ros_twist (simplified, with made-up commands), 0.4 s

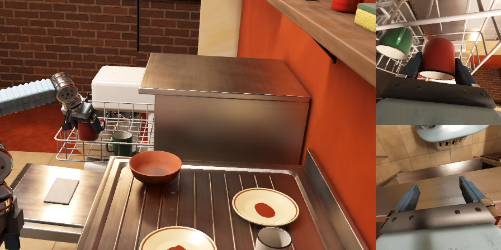R 313 -138 942, 0 0 -100, 0 100 0, 94. L 315 596 906, 19 53 -83, -94 34 0, 73. Camera 646 -794 1529, 1 92 -39, 100 1 5

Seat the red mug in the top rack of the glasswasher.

right_twist: {linear: {x: 0.000, y: 0.000, z: 0.000}, angular: {x: 0.00, y: 0.00, z: 0.00}}
right_gripper: {position: 0.094}
left_twist: {linear: {x: 0.001, y: 0.001, z: -0.030}, angular: {x: -0.02, y: 0.00, z: 0.02}}
left_gripper: {position: 0.063}
